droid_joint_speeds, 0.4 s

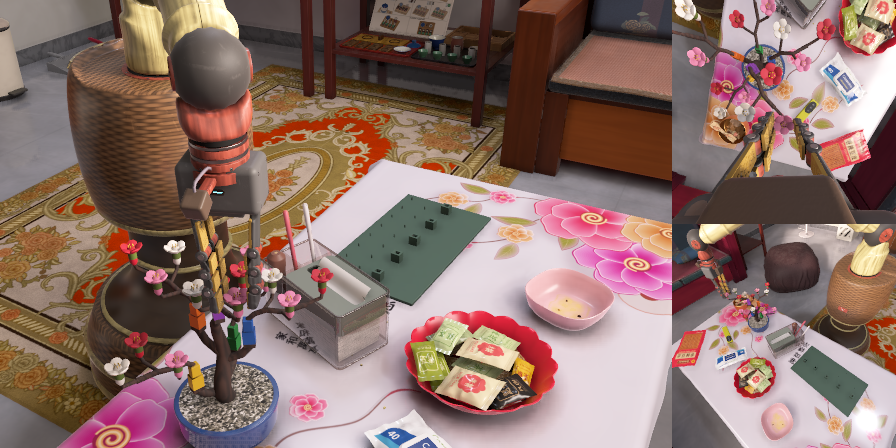R joints 44 59 10 39 1 72 -155, 631 -567 347, 0 1 -100, 93 36 1, 30. Torso joints 68. Base. Camera 1082 -1112 855, -42 75 -51, 87 49 -1

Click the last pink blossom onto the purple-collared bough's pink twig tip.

[0.00, 0.00, 0.00, 0.00, 0.00, 0.00, 0.00, 0.66, 0.000, 0.000, 0.000, 0.000]
